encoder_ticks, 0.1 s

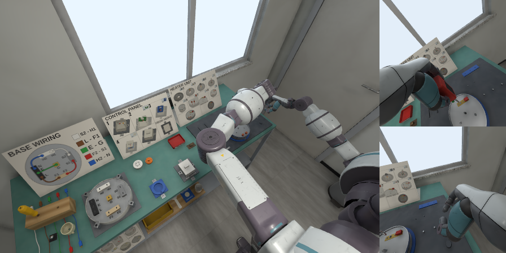R joints 7 48 17 100 60 -54 40, 644 -557 136, 34 54 -77, 85 -53 0, 6, tips 24 40 133, 27 77 135, 9 55 93. L joints 91 -6 -84 77 43 -86 79, 695 -335 245, 0 -2 -100, -100 6 0, 36, tips 22 -28 153, 30 -84 155, 7 -85 154. Torso joints 553. Base. Camera 238 438 1034, 49 -39 -78, -58 -81 3
2125,2593,2237,3185,2735,1431,2504,6,24,40,133,27,77,135,9,55,93,3083,1983,1089,2928,2536,1069,2949,36,22,-28,153,30,-84,155,7,-85,154,553,0,0,2048

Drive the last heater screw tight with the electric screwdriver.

2125,2594,2237,3186,2734,1430,2505,6,24,39,133,27,77,135,9,55,93,3102,1997,1074,2958,2570,1115,2901,21,26,-57,145,30,-65,149,6,-77,152,553,0,0,2048
